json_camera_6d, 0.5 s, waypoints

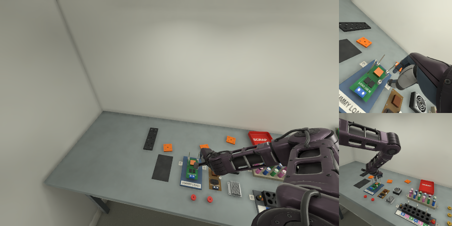R 158 237 714, -9 69 71, 5 -71 70, 11, tips 13 23 105, 13 55 105, 6 37 62, -8 34 55, -18 33 50. Base. Camera 758, 0 -75 -66
{"arm": {"position": [0.158, 0.237, 0.714], "rotation": [-0.994, -0.103, -0.031, 0.052, -0.712, 0.700], "gripper": 0.011, "thumb": [0.013, 0.023, 0.105], "index": [0.013, 0.055, 0.105], "middle": [0.006, 0.037, 0.062], "ring": [-0.008, 0.034, 0.055], "little": [-0.018, 0.033, 0.050]}, "base": [0.000, 0.000, 0.000]}

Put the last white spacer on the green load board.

{"arm": {"position": [0.243, 0.274, 0.698], "rotation": [-0.987, -0.159, 0.030, 0.135, -0.707, 0.694], "gripper": 0.012, "thumb": [0.013, 0.022, 0.105], "index": [0.013, 0.056, 0.105], "middle": [0.006, 0.037, 0.062], "ring": [-0.008, 0.034, 0.055], "little": [-0.017, 0.033, 0.050]}, "base": [0.000, 0.000, 0.000]}
